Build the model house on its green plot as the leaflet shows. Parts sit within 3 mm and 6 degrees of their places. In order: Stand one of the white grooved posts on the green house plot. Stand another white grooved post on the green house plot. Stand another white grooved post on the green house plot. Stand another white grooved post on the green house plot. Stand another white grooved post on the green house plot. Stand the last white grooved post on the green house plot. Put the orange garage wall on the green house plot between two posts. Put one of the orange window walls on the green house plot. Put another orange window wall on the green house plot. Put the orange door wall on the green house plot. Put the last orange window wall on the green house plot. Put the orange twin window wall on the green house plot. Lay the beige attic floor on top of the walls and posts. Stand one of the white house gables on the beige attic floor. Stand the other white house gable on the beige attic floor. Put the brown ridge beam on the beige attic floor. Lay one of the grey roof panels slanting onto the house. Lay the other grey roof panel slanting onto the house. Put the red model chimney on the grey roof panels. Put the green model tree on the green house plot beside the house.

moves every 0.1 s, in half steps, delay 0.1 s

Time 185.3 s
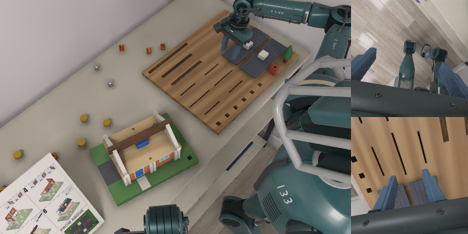C557 R552754486487598488433501574043e625693458 L494716300500600500518500598110e506681229

R571528586498494502500e500504500
R569530583498494502500e493502507
R565532577498494502500e485504509
R547530556e483508509 Le500502498
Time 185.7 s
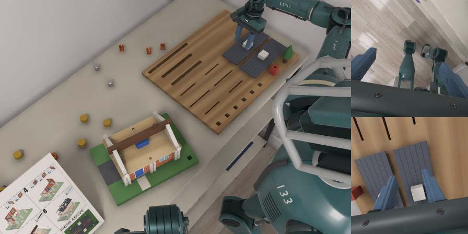C557 R565759502486598485431501572043e624693458 L494717300500600500518500598110e506682229

R527526536500496500500
R511514515
hold
R500500500
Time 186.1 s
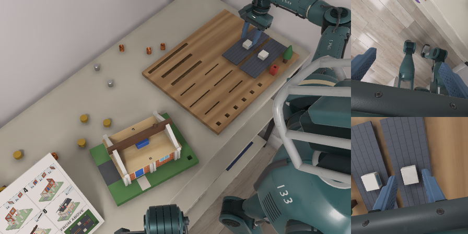C557 R572765511486598484429501570043e621695460 L494716301500600500518500598110e506682229

hold
hold
R500510500
R500520498
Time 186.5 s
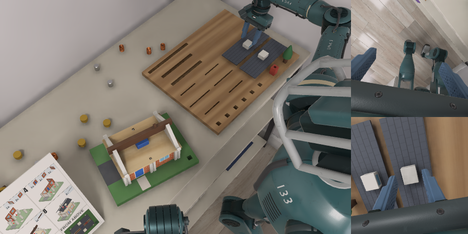C557 R572765511486598484429501570043e621695459 L494717300500600500518500598110e506682229

R500528498
R500530500
R500522500
R500512500
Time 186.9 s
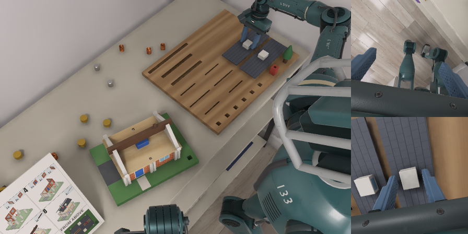C557 R572771510486598484429501570043e620695460 L494717300500600500518500598110e506682229

hold
hold
R498500500502500500460
R498500500500500500460
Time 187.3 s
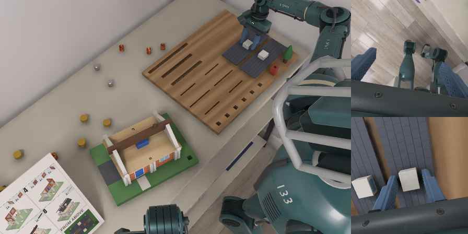C557 R572771510486598484429501570043e620695460 L494717300500600500518500598110e506682229

R500500500500500500460
hold
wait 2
R500498500
R500484500
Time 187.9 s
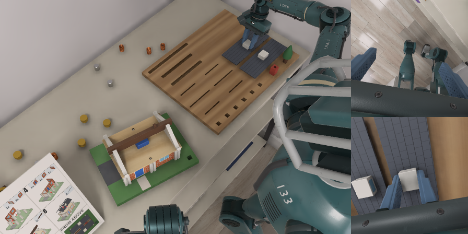C557 R572771510486598484429501570027e620695460 L494717300500600500518500598110e506682229

R496468496
R480450478502502504500
R462438455504504506500
R447440438507504507500e539496481
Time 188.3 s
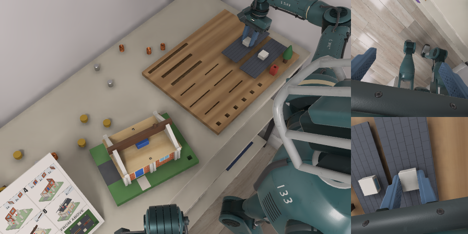C557 R570765509485598485429500570027e622694459 L494717301500600500518500598110e506682229

R436448429509504507500e531502481
R432454423509504507500
R432456423507506507500
R433456423507506509500
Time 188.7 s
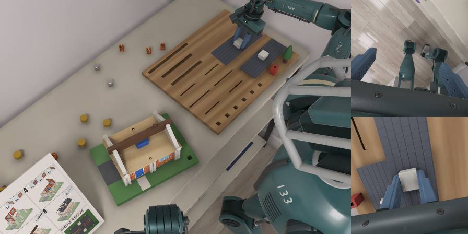C557 R556753492479598493432491573027e629693455 L494716301500600500518500598110e506682229

R432456423507504509500e500504502
R431458421507504507500
R431458421507504507500
R433458421507506507500
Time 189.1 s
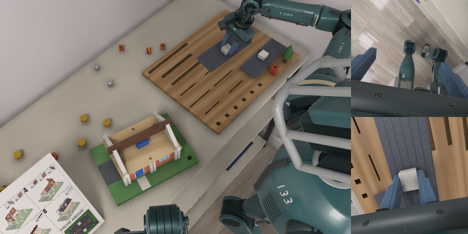C557 R544745478474597499435484574027e629693455 L494717300500600500518500598110e506682229

R433458421509506507500
R433460419509504507500
R433462419507504507500
R435464417507504507500
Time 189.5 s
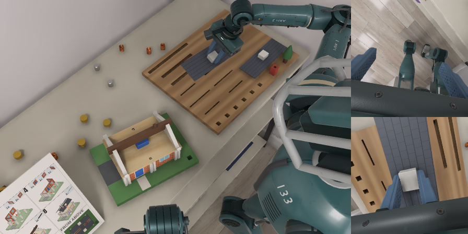C557 R530736461470595506439476575027e621692459 L494717300500600500518500598110e506682229

R437464415509506507500
R437466413509506507500
R437470413507506507500
R438474411507504507500
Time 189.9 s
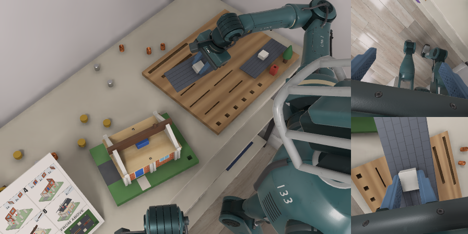C557 R515728441465593514443467576027e597692467 L494717300500600500518500598110e506682229

R440474409509504507500e372492504
R444478406509506507500e367486493
R444482406509506507500
R446486404509504507500
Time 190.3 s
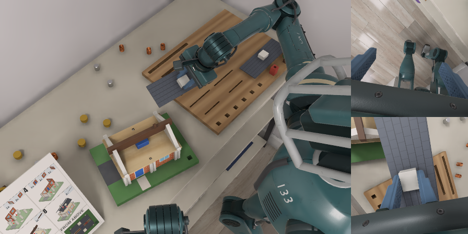C557 R505724425461590520448460575027e577691467 L494716301500600500518500598110e506681229

R448488402509504507500
R452492400508504505500e370470434
R452494400508504505500e385448425
R452498402511504507500e401428416
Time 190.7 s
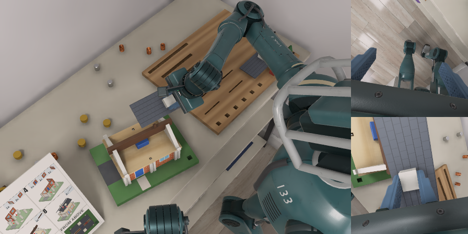C557 R493721402458586528453452574027e542684452 L494716301500600500518500598110e506682229

R454506403511504507500e414426407
R457528411509504507500e426448406 L500500500
R464552425506504505500e435488417
R476578452504502504500e449528440
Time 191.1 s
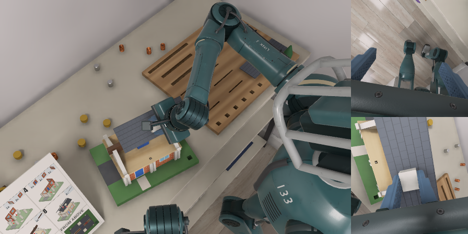C557 R484723385455582535457446572027e529673437 L494717300500600500518500598110e506682229

R488592475e467544469
R495578490500500502500
R500550498
R500524500
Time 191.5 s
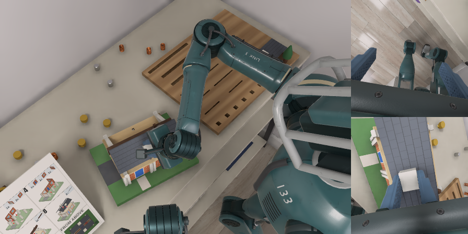C557 R481740378454580538459443571027e521680429 L494717301500600500518500598110e506682229

hold
hold
hold
R500502500500500498500
R496508502
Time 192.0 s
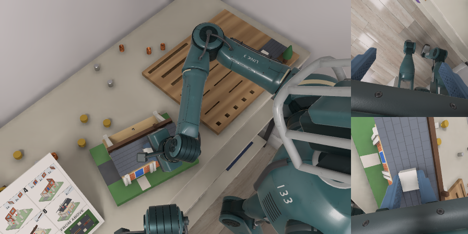C557 R481743378454580538459443572027e521682429 L494717301500600500518500598110e506682229

R496510504
R497510506
R497508506
R496508504
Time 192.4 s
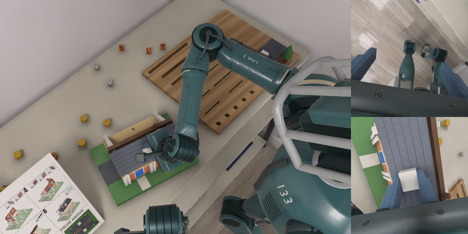C557 R480745379455581538459444572027e521683429 L494717301500600500518500598110e506682229

R498506504
R500506502
R502506500
R502506498
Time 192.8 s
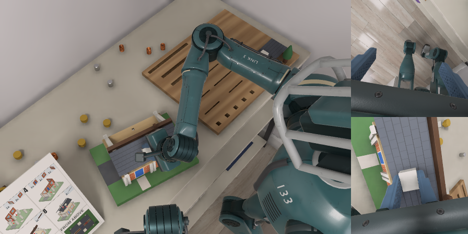C557 R480746379454581537459443572027e521683429 L494716300500600500518500598110e506682229

hold
hold
hold
hold
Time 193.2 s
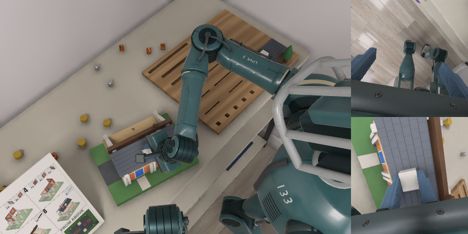C557 R480747379455581538459444572027e521684429 L494717300500600500518500598110e506682229

R500500500500500500514
hold
hold
hold
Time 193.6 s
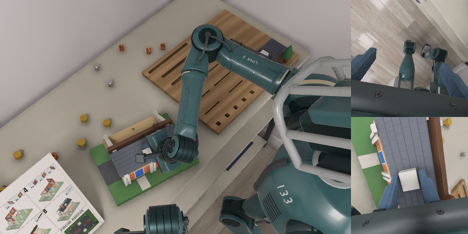C557 R480747379455581538459444572041e521684429 L494716300500600500518500598110e506682229

R500498498
R503486494
R507468491
R510438497
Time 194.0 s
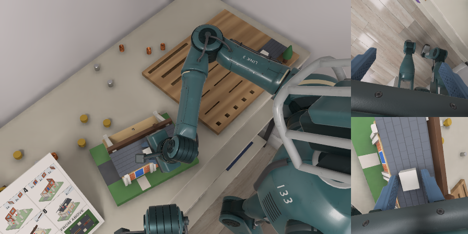C557 R480745378455581538459444572041e521682429 L494717301500600500518500598110e506682229

R511414513498500498503
R522416542494498497500
R534438569492496495500
R541470589492494495500
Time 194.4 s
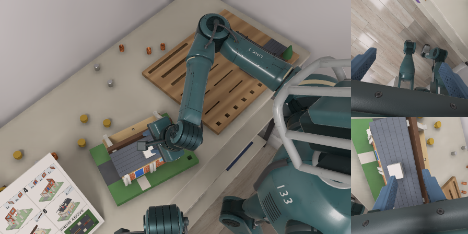C557 R484729384455582535457446573044e530675439 L494717300500600500518500598110e506682229

R546496597491494493500
R548510600491496493500e612522591
R548514600491496493500e623524582
R550514600492494495500
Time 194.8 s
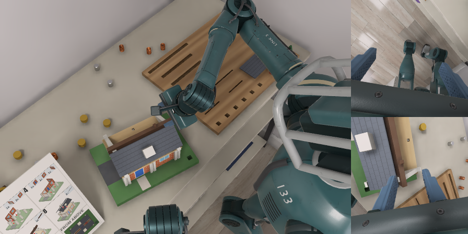C557 R493728404458587527452453574044e553679458 L494717301500600500518500598110e506682229

R550514600491494493500
R552516598491496493500
R556518596491496493500
R562520593491494493500
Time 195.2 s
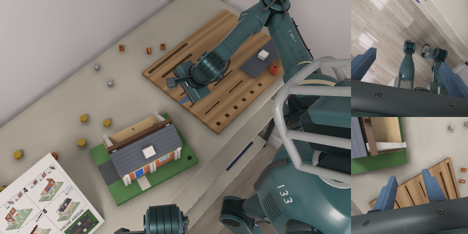C557 R503731422461590521447460575044e574686466 L494717301500600500518500598110e506682229

R566520593491494493500
R567522589491496493500
R569524587491496493500
R573526582491494493500e602538468
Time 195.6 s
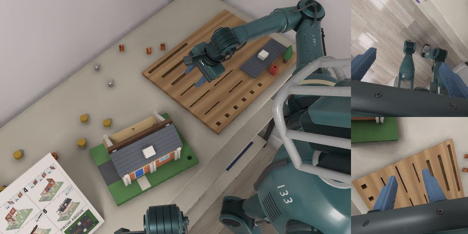C557 R516735441465593513443468575044e602694466 L494716301500600500518500598110e506682229

R577528580491494493500
R578530574491494493500
R582532572491494491500
R586532569491494491500
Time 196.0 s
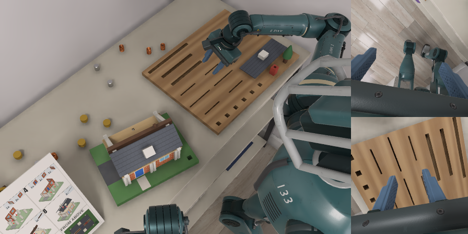C557 R534741459469595504438477575044e626702456 L494717301500600500518500598110e506681229

R586532567491494493500e555518461
R587534563493494493500e545518464
R589536561493494491500e538512469
R591536561491494491500e530506473
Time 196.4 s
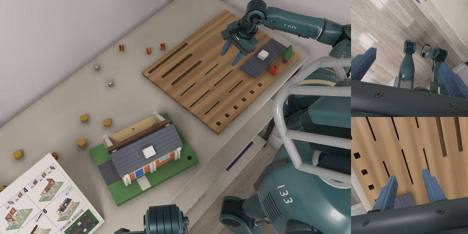C557 R551748473474597497433485573044e636705449 L494717301500600500518500598110e506682229

R591536559491494491500e524502478
R589536559493494493500e517500485
R587536559493494493500e509500491
R587538557493496491500e502502498
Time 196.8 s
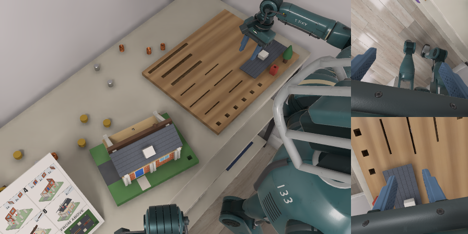C557 R568755484480597490430492571044e639705446 L494717301500600500518500598110e506682229

R579538554493496491500
R557536537496496494500
R534528521498496496500
R515516509
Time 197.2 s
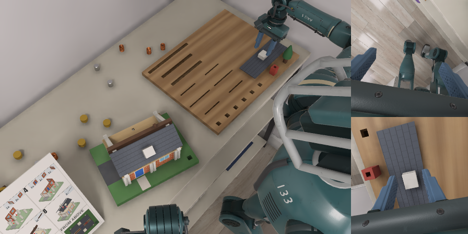C557 R584763495485598484427500569044e639705446 L494716301500600500518500598110e506682229

hold
hold
hold
R496488498
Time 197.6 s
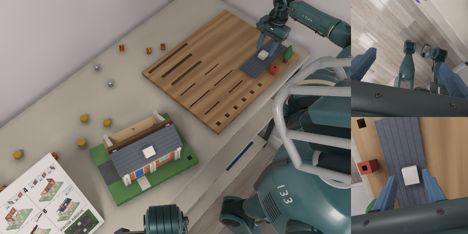C557 R585765496486598484427500568044e639705446 L494717300500600500518500598110e506682229

R489478491
R471480468
R452490448e504504496
R441500439498502500500e500510498
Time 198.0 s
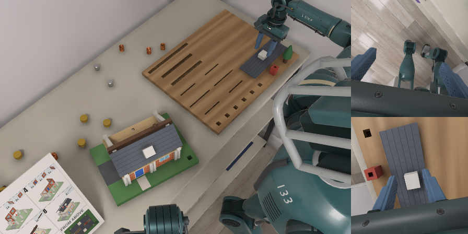C557 R581761492486598484427500568044e640704446 L494716301500600500518500598110e506682229

R443508440
R458516457
R478520478
R493514493
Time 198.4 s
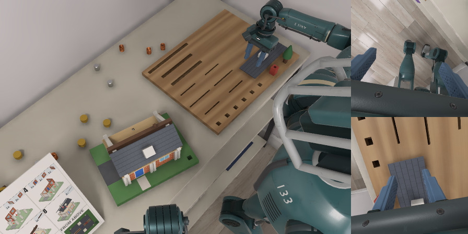C557 R571764481486598484428501569044e639705446 L494717300500600500518500598110e506682229

hold
R500500500
hold
R500498500
R502488504
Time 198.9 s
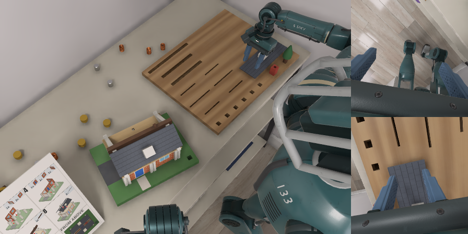C557 R571765480486598484428501569044e639705446 L494717301500600500518500598110e506682229

R509480511
R529482532
R548492550e504504496
R561502561
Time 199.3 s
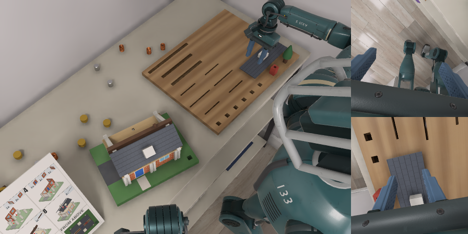C557 R575761485486598484428501569044e639705446 L494717300500600500518500598110e506682229

R557508560
R540514543502498500500
R522520522
R509514509
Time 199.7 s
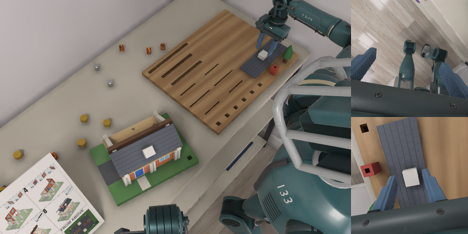C557 R585764495485598484427500569044e639705446 L494716301500600500518500598110e506682229

hold
hold
hold
R496490496
R489480489
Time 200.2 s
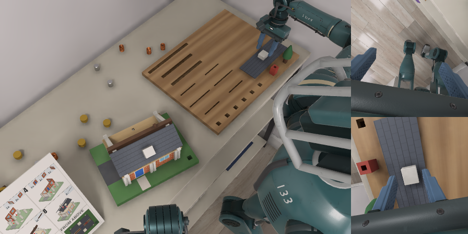C557 R585765496486598484427500568044e639705446 L494717300500600500518500598110e506682229

R471482468e505506494
R452490448
R441500439
R443508440
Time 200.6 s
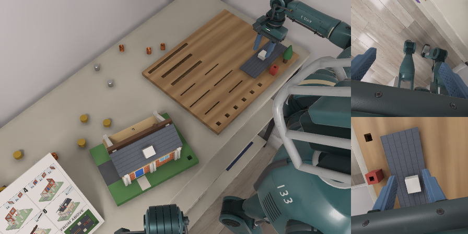C557 R580762490486598484427500569044e640705445 L494717301500600500518500598110e506682229

R458516457
R478520478e498508500
R493514493
hold
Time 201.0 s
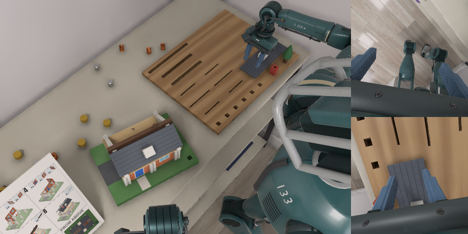C557 R571764481486598484427500568044e639705446 L494716300500600500518500598110e506681229

R500502500500502500500
R500500500
hold
R502500502
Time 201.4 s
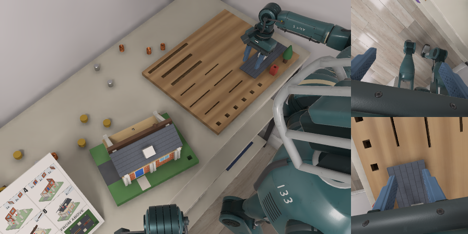C557 R571765480486598484428500569044e639706446 L494717301500600500518500598110e506681229

R509500509
R520500520
R537500537
R552500552e502504498
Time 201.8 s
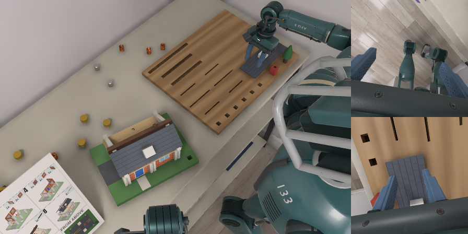C557 R574765483486598484428500569044e640705446 L494717300500600500518500598110e506681229

R561504561
R557510558
R535524535
R513536513
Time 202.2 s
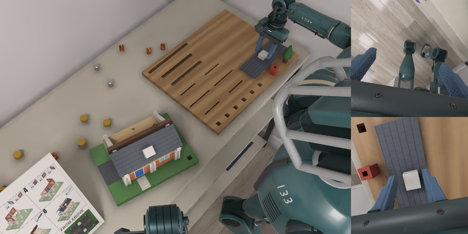C557 R586767496485598484428500569044e639706446 L494716301500600500518500598110e506682229

R502532502
R500518500
hold
hold
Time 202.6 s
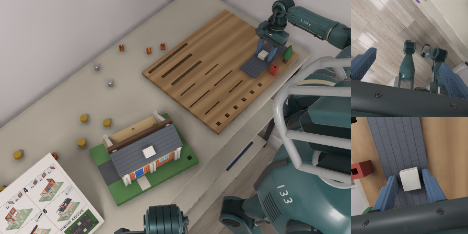C557 R586772496485598484428500569044e639706446 L494716300500600500518500598110e506682229

R500502498500500500460
R500502498500500500460
R500502500500500500462
hold
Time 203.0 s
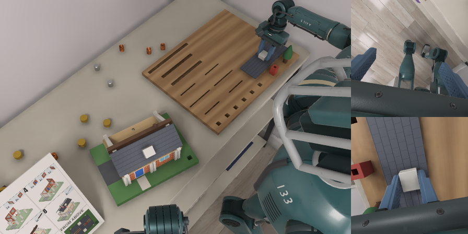C557 R586772496485598484428500569028e639706446 L494717300500600500518500598110e506682229

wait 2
R500500500
R500486500e502504498
R496466498e502502498
R483440489498502498500
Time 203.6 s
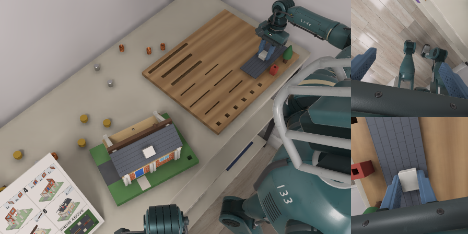C557 R586771496486598484428500569027e639706446 L494717301500600500518500598110e506682229

R466424477496504496500
R442430459491504493500
R423446446489506493500e472490526
R413462439489506493500
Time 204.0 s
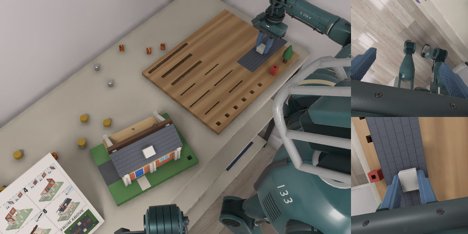C557 R579757491488598482429504571027e638703448 L494716300500600500518500598110e506682229

R411470437489506493500
R410476435489506491500
R408476435489506491500
R408476435489506491500
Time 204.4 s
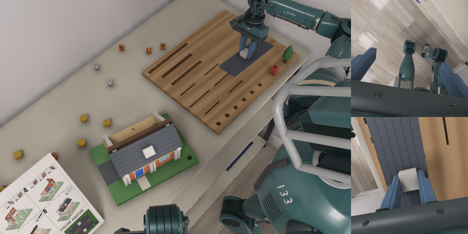C557 R559750476494596474434516573027e626699456 L494716301500600500518500598110e506682229

R410478435489506493500
R410478435489506493500
R410478435489506493500
R408480435489506493500
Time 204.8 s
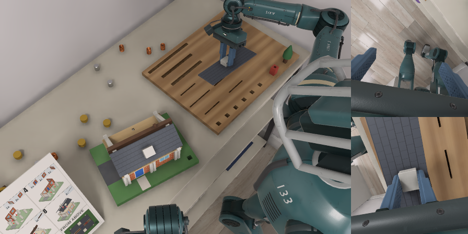C557 R542746464499595468437524574027e615697462 L494716301500600500518500598110e506682229

R408482435489506493500
R408482435489506493500
R410482435489506493500
R410484435489506493500e404480504
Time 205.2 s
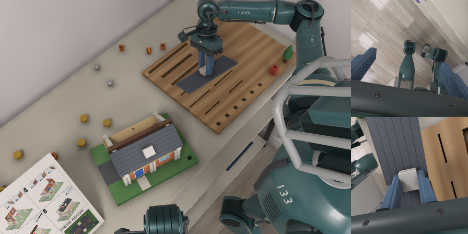C557 R524742450503592461442533575027e596693467 L494716301500600500518500598110e506682229

R408486435489508493500e403478496
R408486435489508493500e399478490
R408486435489506493500
R408488435490506495500
